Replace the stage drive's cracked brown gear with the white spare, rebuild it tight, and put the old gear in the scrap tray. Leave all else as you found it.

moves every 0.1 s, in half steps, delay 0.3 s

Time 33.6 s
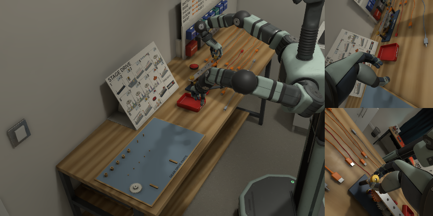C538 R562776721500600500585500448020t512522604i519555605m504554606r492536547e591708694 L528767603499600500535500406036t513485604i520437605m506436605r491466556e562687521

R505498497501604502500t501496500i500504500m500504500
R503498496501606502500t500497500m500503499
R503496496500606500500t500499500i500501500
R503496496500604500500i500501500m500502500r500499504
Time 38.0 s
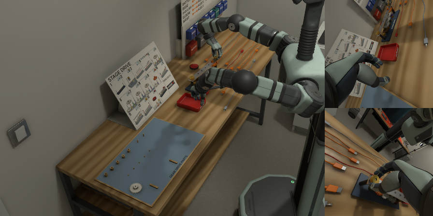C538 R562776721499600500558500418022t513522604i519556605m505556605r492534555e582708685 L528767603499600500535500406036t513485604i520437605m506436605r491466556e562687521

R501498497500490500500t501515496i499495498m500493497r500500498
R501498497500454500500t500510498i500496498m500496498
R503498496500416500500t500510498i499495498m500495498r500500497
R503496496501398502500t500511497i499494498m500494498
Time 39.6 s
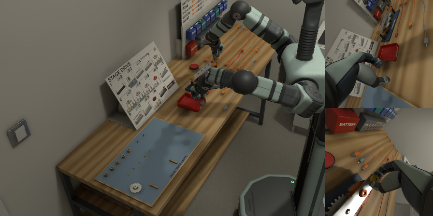C538 R561776721500600500541500591017t515524604i520553605m505554605r492535548e581678656 L528767603499600500535500406036t513485604i520437605m506436605r491466556e562687521

R505498497501396502500e552482568
R506496499501398502500
R504498500500398500500
R504498500500398500500
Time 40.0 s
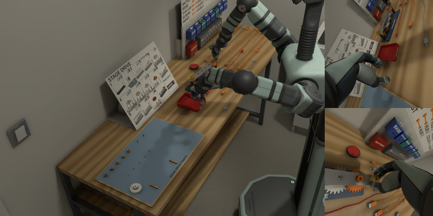C538 R561776720501600500464501593017t514524604i520553605m505554605r492536547e590670661 L528767603499600500535500406036t513485604i520437605m506436605r491466556e562687521

R504496500498396501500
R503498501498394501500
R502498499501394502500
R502496499501392502500
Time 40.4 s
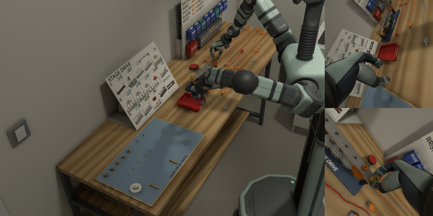C538 R562776720501600501410501543017t514525604i520554605m505555605r492536547e602670678 L528767603499600500535500406036t513485604i520437605m506436605r491466556e562687521

R502496499500394500500
R501498497498392501500
R501498497498394501500
R501498497500398500500
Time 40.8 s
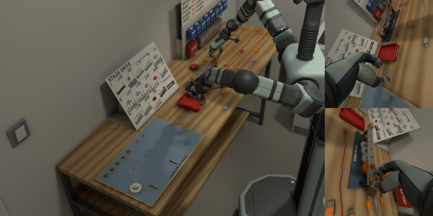C538 R562776720501600501406501467017t514524604i520553605m505555605r492536547e607680691 L528767603499600500535500406036t513485604i520437605m506436605r491466556e562687521

R502498499502402499500e506588537
R502496499501400502500
R502496499500398500500
R502496499500396500500
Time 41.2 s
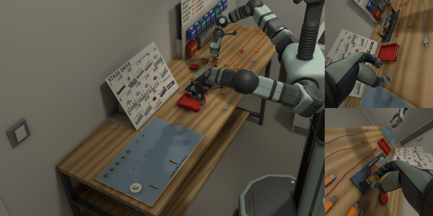C538 R562776720500600500456500410017t514523604i520552605m505553605r492536547e607698701 L528767603499600500535500406036t513485604i520437605m506436605r491466556e562687521

R503496496500396500500e444518471
R503498496500396500500e439494460
R503498496500396500500e437478450
R503496496500426500500t498518494r500501500
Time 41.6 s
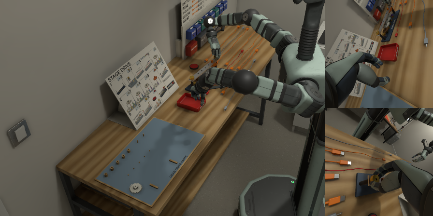C538 R562776721500600501530501405017t514524604i520553605m505554605r492536547e603711703 L528767603499600500535500406036t513485604i520437605m506436605r491466556e562688521

R503496496502468499500e477494480
hold
R503496496500500500500
hold
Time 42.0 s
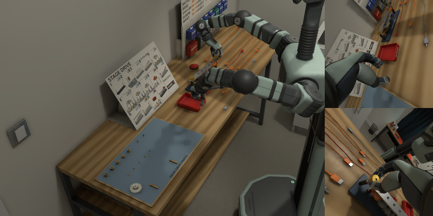C538 R562776721500600500584500446017t514524604i520553605m505554605r492536547e592708695 L528767603499600500535500406036t513485604i520437605m506436605r491466556e562687521

hold
Rt498516495i498493498m500493497
R503496496502502499500t499507498i499497499m500497499
R503496496502504499500t500499500i501500500m500499500
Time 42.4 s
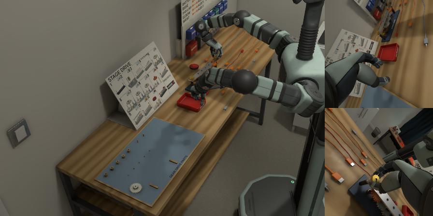C538 R562776721500600500586500449017t513524604i520553605m505554605r492537547e591707694 L528767603499600500535500406036t513485604i520437605m506436605r491466556e562687521

R502498495500510500500i501500500m500501500
R503498496501546502500i500501500
R503498496501584502500t499500500m500501500
R504496498500602500500t500498500i499502500m500502500
R504496498500604500500t500496500i499503500m500503500
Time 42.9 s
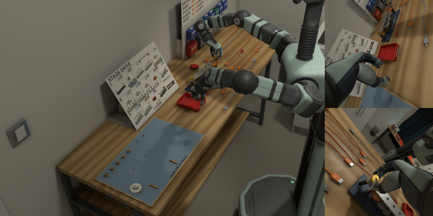C538 R562776721500600500582500443020t514522604i521554605m505556605r492537547e591707694 L528767603499600500535500406036t513485604i520437605m506436605r491466556e562687521

R504498498500606500500
R505498496500606500500t500499500i500502500
R505496496500604500500m500501500r500499503
R503496496500604500500i500501500r500499504
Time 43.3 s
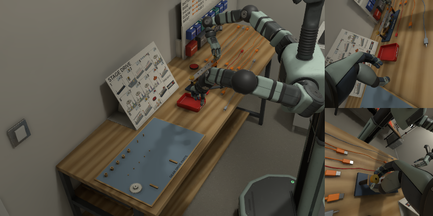C538 R562776721500600501521501402026t513519604i520557605m505558605r492537547e602704701 L528767603499600500535500406036t513485604i520437605m506436605r491466556e562687521

R501498497501604502500i500501500r500499504
R501498497501604502500i500501500r500499504e556444487
R502498499502604499500r500499504e535444477
R504498498502604499500r500499503e493440457
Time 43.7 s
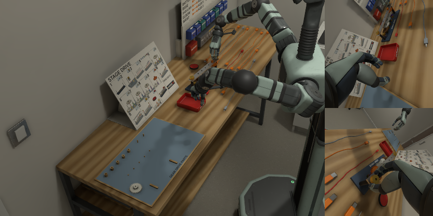C538 R562776720501600500445501417028t513519604i520559605m505559605r492535550e615692702 L528767603499600500535500406036t513485604i520437605m506436605r491466556e562687521

R501498497501606502500r500499502e456440441
R498498496501606502500
R499498498500606500500e447458435
R502496499500604500500
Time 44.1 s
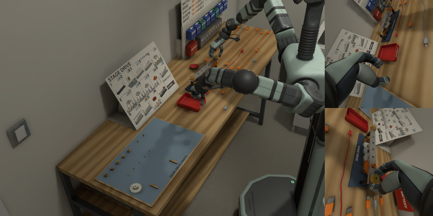C538 R562776721501600500402501480028t513519604i520560605m505560605r492534555e621679696 L528766603499600500535500406036t513485604i520437605m506436605r491466556e562687521

R502498499501602502500e429476425
R501498497503602501500
R501498497502602499500
R499498498500606500500
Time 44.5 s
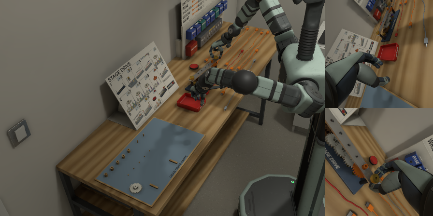C538 R562776721501600499417501555028t513519604i520560605m505560605r492534555e611669683 L528767603499600500535500406036t513485604i520437605m506436605r491466556e562688521

R499498498501606502500
R500498500502606499500
R502498499500606500500
R501498497500606500500
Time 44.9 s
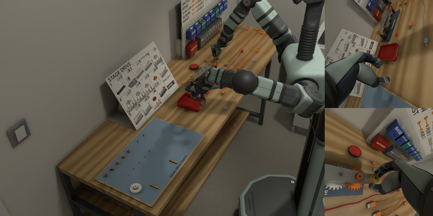C538 R562776720501600499478501598028t513519604i520560605m505560605r492534555e595669667 L528767603499600500535500406036t513485604i520437605m506436605r491466556e562687521

R501498497500608500500
R501500497500606500500
R502500499500604500500
R504498498500602500500
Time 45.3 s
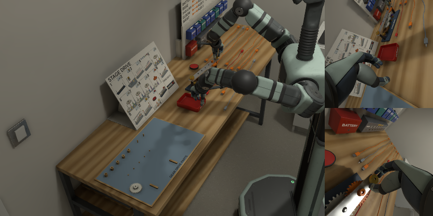C538 R562776720500600500554500584028t513519604i520560605m505560605r492534555e584677662 L528767603499600500535500406036t513485604i520437605m506436605r491466556e562687521

R503498496500604500500
R503498496500606500500
R501500497498604501500
R501500497498604501500
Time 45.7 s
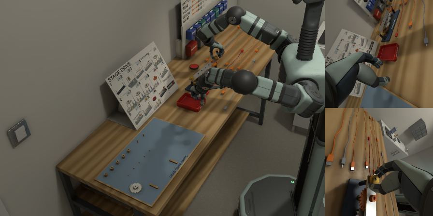C538 R562776721500600500598500521028t513519604i520560605m505560605r492534555e578690667 L528767603499600500535500406036t513485604i520437605m506436605r491466556e562687521

R503498496498602501500e525544557
R505496496498600501500e540514561
R505494497500564500500
R503496496500526500500
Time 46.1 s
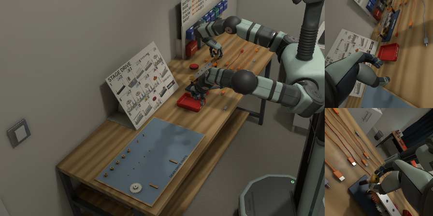C538 R561776721500600501584501446028t513519604i520560605m505560605r492534555e577707677 L528767603499600500535500406036t513485604i520437605m506436605r491466556e562687521

hold
hold
hold
hold
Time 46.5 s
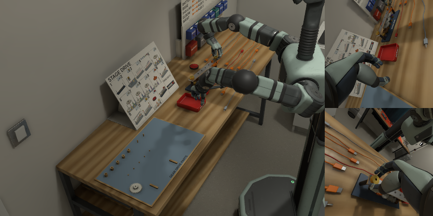C538 R562776720500600500557500418028t513519604i520560605m505560605r492534555e582708685 L528766603499600500535500406036t513485604i520437605m506436605r491466556e563687521

R506496499
R505496497
hold
hold
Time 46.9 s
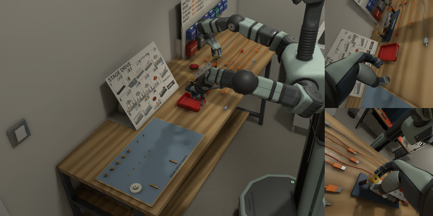C538 R561776720500600500557500418028t513519604i520560605m505560605r492534555e582708685 L528767603499600500535500406036t513485604i520437605m506436605r491466556e562687521

hold
hold
Rt500503500i500497500m500497500
R503498496500498500500t500504500i500495500m500495500
Rt500504500m500495500
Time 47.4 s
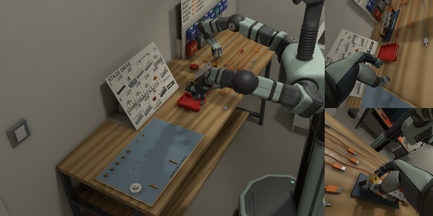C538 R562776720500600500557500418028t513519604i520560605m505560605r492534555e582708685 L528767603499600500535500406036t513485604i520437605m506436605r491466556e563687521

R503498496500498500500t500499500i500495500m500495500
R504498498501498502500i500495500m500495500
R504498498501496502500t500504499i500499499m500498499
Rt501512497i499496498m500495497r500500499
R504498498500490500500t501519495i498492497m500492496r500500497
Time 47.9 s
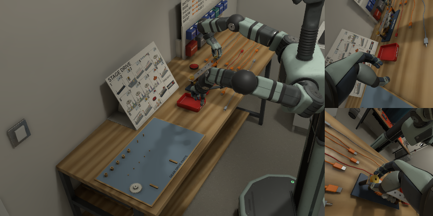C538 R561776720500600500558500419021t513521604i520555605m505555606r492534555e582708685 L528767603499600500535500406036t513485604i520437605m506436605r491466556e563687521

R503498496500456500500t501519494i498491497m500491496
R503498496502418499500i499490497
R503496496502398499500m500491496r500500498
R503496496500394500500r500500498
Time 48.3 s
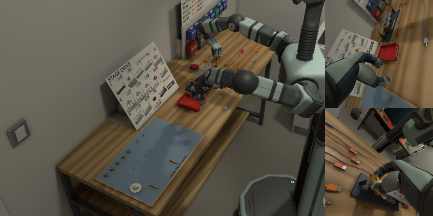C538 R562776720499600500561500421018t513523604i520554605m505554605r492534554e582708685 L528767603499600500535500406036t513485604i520437605m506436605r491466556e562687521

R504498498500396500500r500500498
R505496497500396500500
R505496497500396500500r500500498
R504498498500396500500e507444441
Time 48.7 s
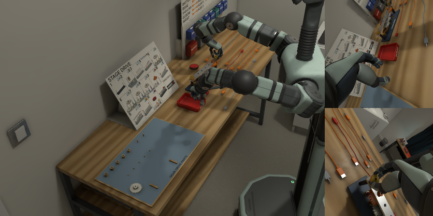C538 R561776720500600500598500478017t513523604i521554605m505553605r492534551e577699673 L528767603499600500535500406036t513485604i520437605m506436605r491466556e562687521

R503498496500394500500
R503496496501396502500t501519494m500492497r500501499
R504498498501396502500
R504498498500396500500
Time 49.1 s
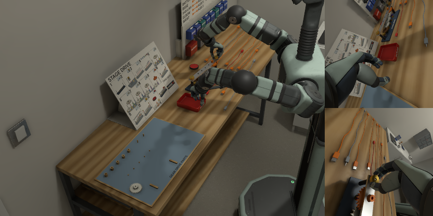C538 R562776721500600499584500554018t513523604i520553605m505553605r492534549e578685661 L528767603499600500535500406036t513485604i520437605m506436605r491466556e563687521

R504498498500396500500
R504498498500394500500t500518494r500501499
R504498498500396500500
R504498498500396500500
